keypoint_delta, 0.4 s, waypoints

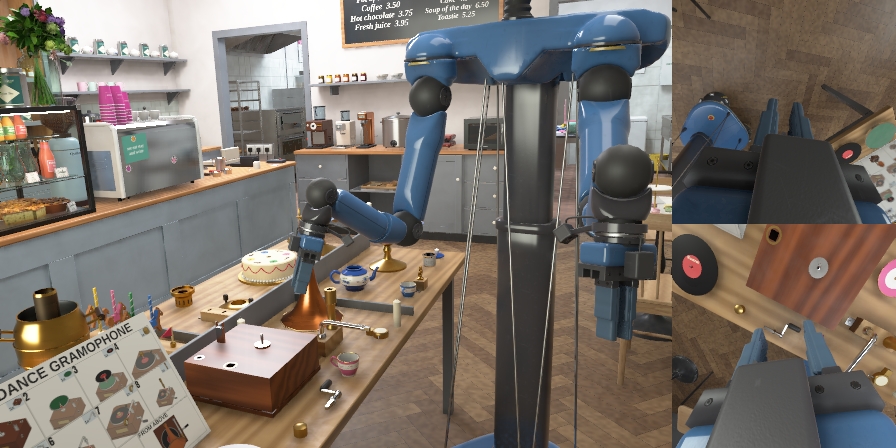R -108 436 1247, -29 95 -16, -20 10 97, 48. L 376 342 728, -8 98 -19, -93 -14 -34, 18. Base. Camera 709, -1 23 97, 100 5 0

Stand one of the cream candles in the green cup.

R401545589479509537523499539 L500500500 B500500500
